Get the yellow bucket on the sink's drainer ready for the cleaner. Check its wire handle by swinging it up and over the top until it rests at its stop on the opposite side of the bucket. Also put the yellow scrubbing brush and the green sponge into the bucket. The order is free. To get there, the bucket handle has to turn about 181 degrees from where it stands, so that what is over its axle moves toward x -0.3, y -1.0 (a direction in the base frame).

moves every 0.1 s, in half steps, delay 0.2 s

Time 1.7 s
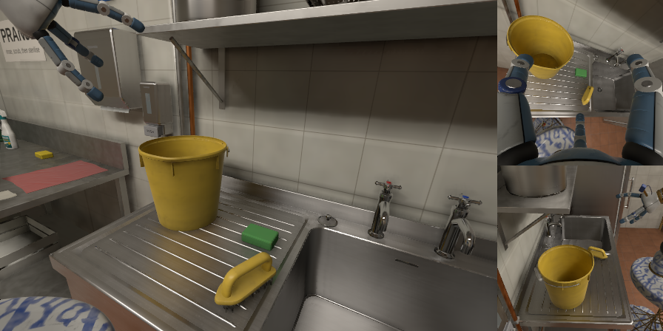C520 R436495365557558557570501429142t500418647i571541647m429541647e390483252

hold
R514506504498496502500t500503500i499499500m501499500
R536518508494490504500t500511503i486492504m514492504
R558532514488484506500t500502500i498499500m502499500
R576542518484478508500t500506502i491495503m509495503
R584554522482474506500t500518503i477487503m523487503
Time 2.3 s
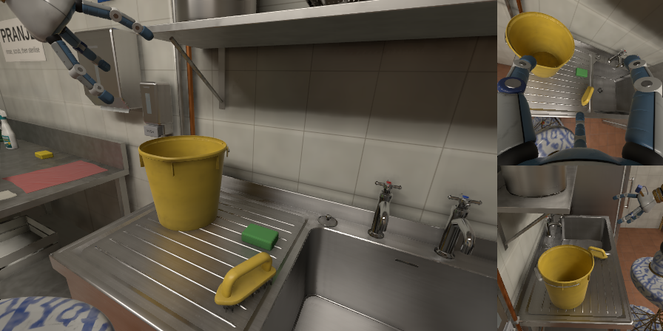C520 R441498366553561558574500432134t500424648i565537649m435537649e392482253

R586562522484472504500t500501500i498499500m502499500
R580568522486472500500t500509501i488493501m512493501
R574576520488474494500t500487496i516509495m484509495
R566582520492476488500t500491497e540490526
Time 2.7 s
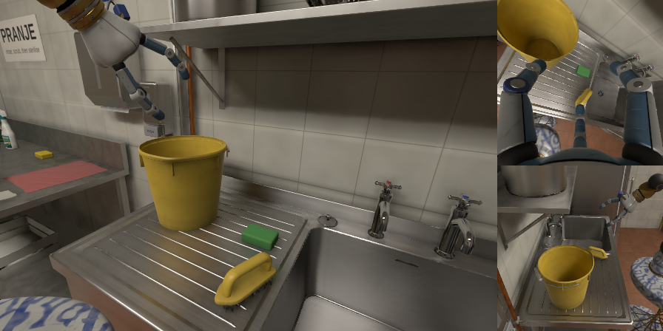C520 R460512372537572559587495451114t500431650i554531651m446531651e406476260

R560586520496478486500
R558590518496480486500
R558590518496482486500
R560588520496484488500
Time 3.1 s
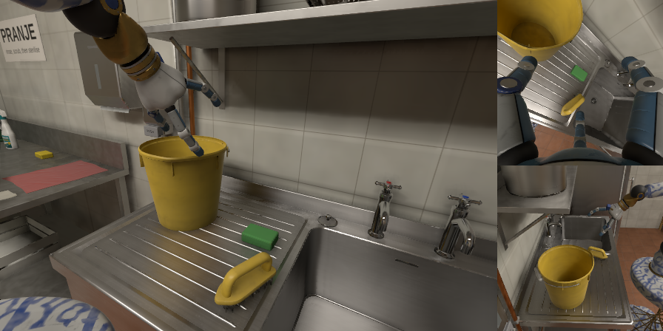C520 R474531376534572561593485467137t500423647i566538647m434538647e414474267

R560586522498486488500
R554574520498488490500
R542556514498492492500
R532546510498494494500
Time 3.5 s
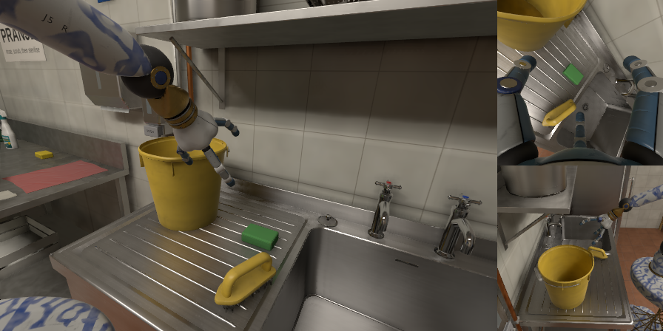C520 R486549380532571562595477478139t500422647i567538647m433538647e422472281

R530544510498494494500
R536548516498492492500e474510608
R546558522498492492500
R552568526498490490500
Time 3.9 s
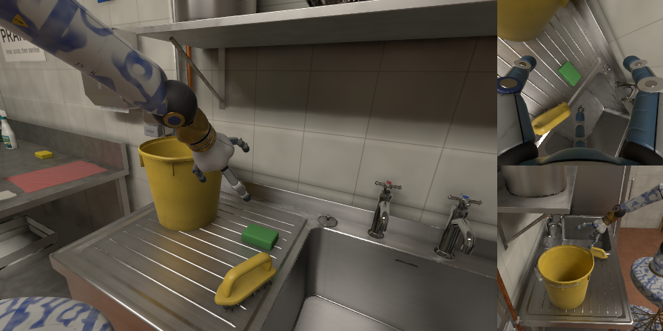C520 R493560382532572562595472483139t500422647i567538647m433538646e420473298

R554576524498490492500
R548576524500492492500e530550606
R538568524500494494500
R528556522500496496500
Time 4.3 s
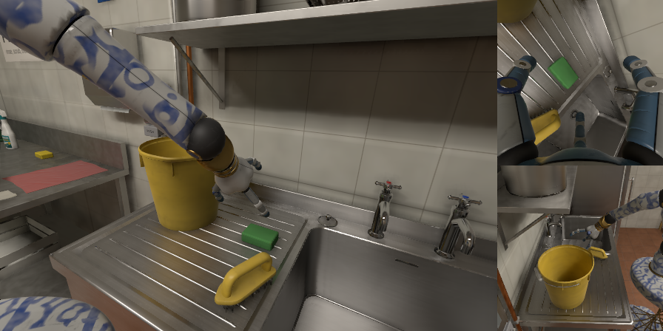C520 R505575387532571562594467489139t500422647i567538647m433538646e423482324

R522544520500498498500
R512532516500498498500
R504518508
R500504502
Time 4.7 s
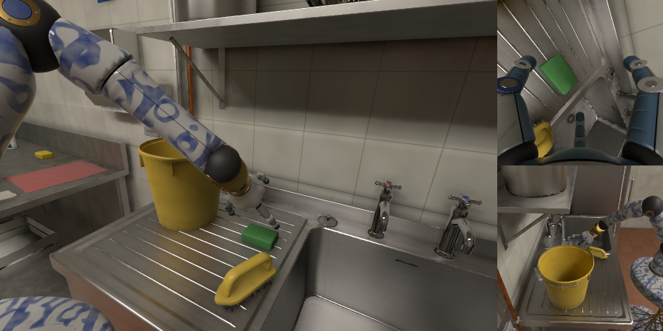C520 R510585391533571563593465491139t500422647i567538647m433538646e427489334

hold
hold
hold
R504520506
R510544516500502500500
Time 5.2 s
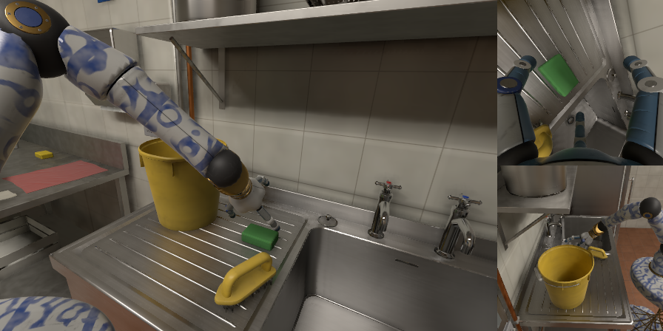C520 R510586392533571563593464492139t500422647i567538647m433538646e428491336

R514562524
R514568526500502500500e516556552
R514560526e514556548
R512552524
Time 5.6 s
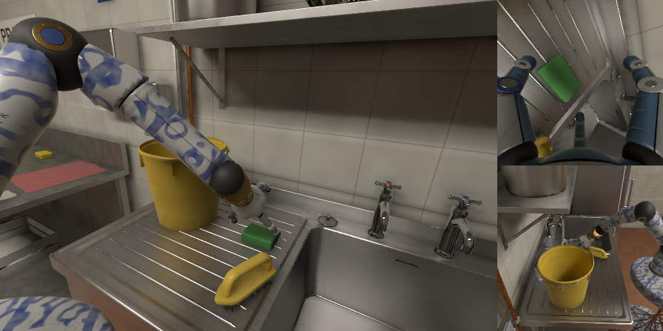C520 R512596395533571562593465491139t500422647i567538647m433538646e431500345

R510538518
R506526512
R502514506
hold
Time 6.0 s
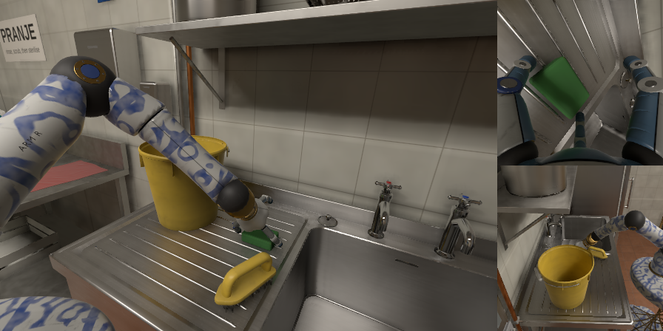C520 R515606400533571562593465490139t500422647i567538647m433538646e434507350

hold
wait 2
Rt500511502i490494502m510494502
Ri479488504m511494502
Rt500510502i479488504m511494502
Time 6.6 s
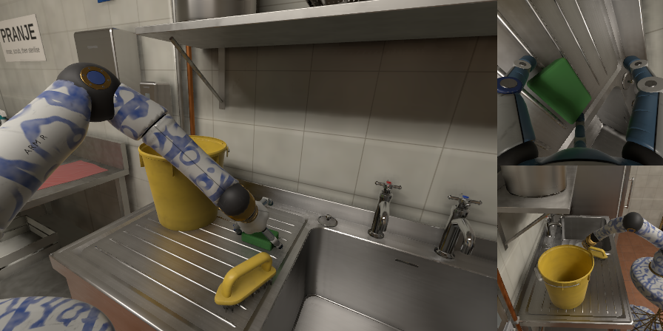C520 R515607400534571562593464490139t500422647i567538647m433538646e434508351

Rt500507500i479488502m509495500
Rt500506499i479488499m507496499
Rt500506499i480488498m506496499
Rt500508499i481489496m506496499
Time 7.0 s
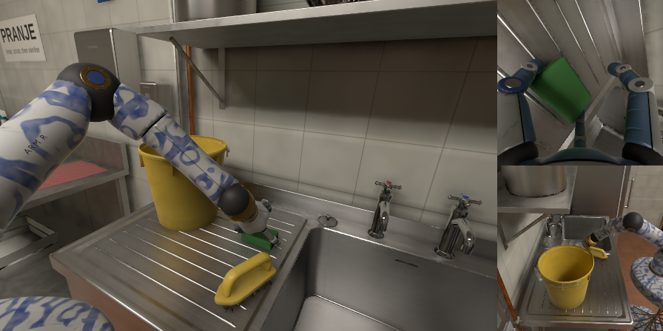C520 R515607400534571562593464490106t500434649i546526650m445532648e434508351

Rt500509499i487493497
hold
hold
hold
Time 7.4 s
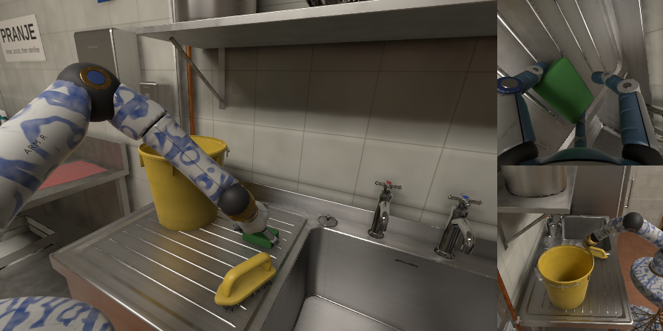C520 R515607400534571562593464490079t500441647i522513647m450531647e434508351

hold
R500478500
R498456500
R494432502
R490416506500498502500
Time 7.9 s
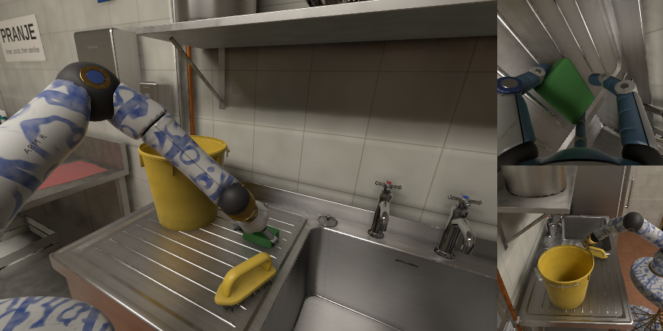C520 R515604401534571562593464490077t500443647i520512647m450531647e433505349

R482406508500496502500
R474400512500496502500e468446450
R468400516500496502500e464454452
R468400520500496504500e468460456
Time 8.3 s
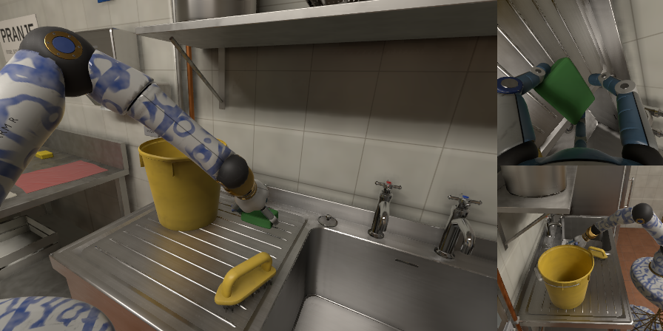C520 R512586402532571563593465492077t500443647i520512647m450531647e428493339

R474400522500496504500e470468462
R476400522500496502500e472476470
R478400524498496502500e472484478
R478400524e476488484
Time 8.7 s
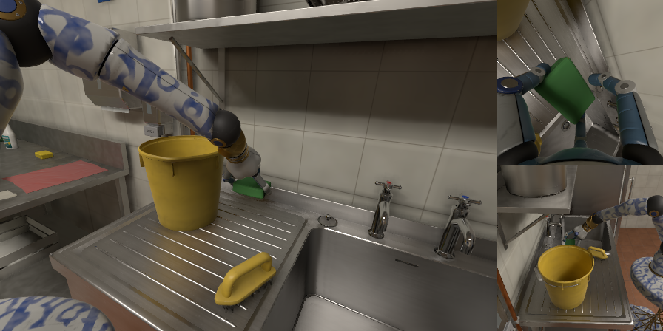C520 R506567406529571564594467494077t500443647i520512647m450531647e423487332

R472404528500498502500e476490486
R460410530502496502500e474492488
R440424534502494502500
R424442536500494500500
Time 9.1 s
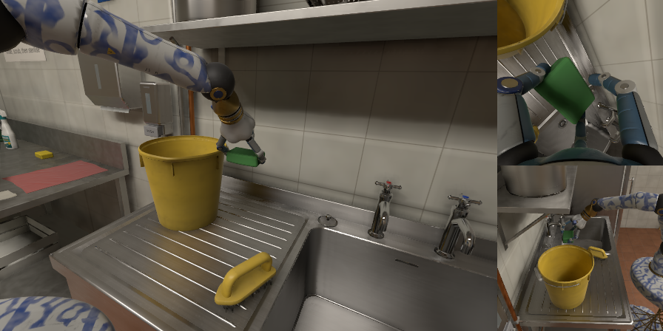C520 R500543412527572565595468496077t500443647i520512647m450531647e416483327

R412466536500494500500
R406486536498494500500
R402496538494490502500
R402500540490488502500e460514514
